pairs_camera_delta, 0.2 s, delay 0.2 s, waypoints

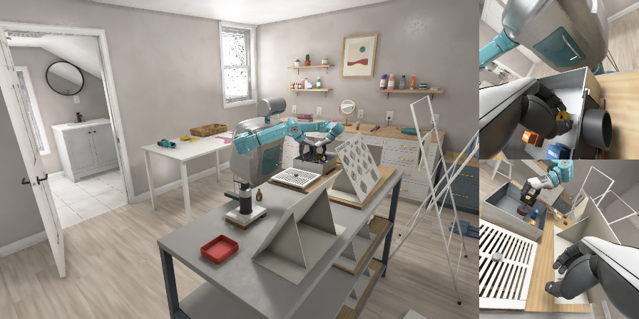R 370 -5 1463, 4 95 32, 92 -16 36, 27, tips 15 26 125, 21 68 126, 5 68 126. L 548 -21 1823, 3 95 32, 100 -4 4, 18, tips 16 -29 124, 21 -62 125, 4 -62 125. Base. Camera 665, -4 -95 -32

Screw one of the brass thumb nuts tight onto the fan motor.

R: position x=+0 y=+0 z=+0 rotation rx=-0.1 ry=+0.9 rz=+0.1 thumb thumb_x=+0 thumb_y=+0 thumb_z=+0 index index_x=+0 index_y=-1 index_z=+0 middle middle_x=+0 middle_y=+0 middle_z=+0 | L: position x=+1 y=+6 z=+2 rotation rx=-0.3 ry=-0.6 rz=+0.1 grip=-15 thumb thumb_x=+2 thumb_y=-13 thumb_z=-3 index index_x=-1 index_y=+7 index_z=-2 middle middle_x=+0 middle_y=+5 middle_z=-2 | base forward=+0 left=+0 turn_left=+0.0
